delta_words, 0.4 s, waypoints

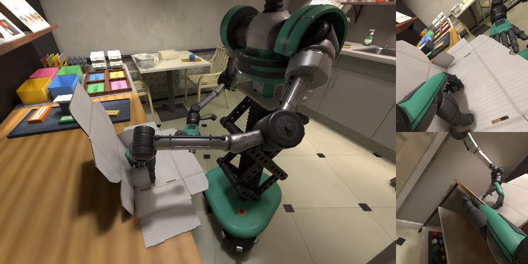R -21 558 643, -5 86 -51, -7 -51 -86, 29, tips 56 104 74, 27 143 96, 4 153 102, -18 145 97, -40 123 85. L -164 455 433, -1 100 0, 49 0 -87, 67, tips 16 -5 124, 21 -86 125, 4 -87 125, -13 -88 122, -27 -90 109. Base. Camera 1291, 0 57 82, 100 0 0

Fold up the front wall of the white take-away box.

R left 3 up 56 near 1 tipaway 5 cw 4 tipright 1 close 1t501500500i500500500l500500500 L right 2 down 16 near 1 tipright 1 close 1t499497500i500497501m499498501r500500500l500500500 B500500500
